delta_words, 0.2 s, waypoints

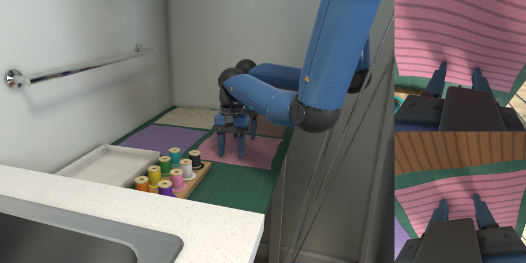R 154 417 1089, 0 100 0, 94 0 -35, 50. L 93 418 935, 0 100 0, 93 0 -36, 51. Base. Camera 437, -1 35 94, 100 3 0

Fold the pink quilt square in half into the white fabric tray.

R down 2 tipaway 0 L down 2 B500499500
